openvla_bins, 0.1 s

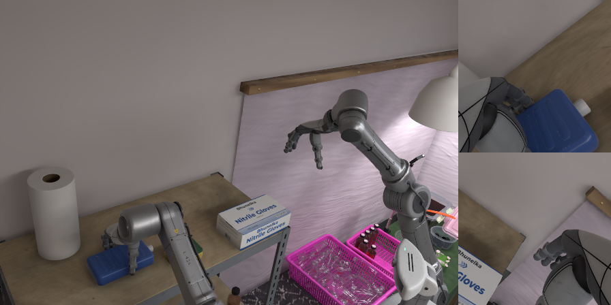R 227 14 1190, -11 87 47, -62 -43 65, 104, tips 9 -10 133, 25 112 135, 7 113 135, -11 113 131. L -284 288 1055, -11 87 48, 63 43 -65, 87, tips 10 0 134, 25 -103 135, 7 -103 135, -11 -104 131. Camera 805, 11 -87 -47

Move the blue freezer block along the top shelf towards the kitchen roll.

128 128 128 128 128 128 255 128 128 128 128 128 128 128 128 128 128 128 128 128 128 128 128 128 128 255 128 143 123 128 113 120 128 113 122 127 117 123
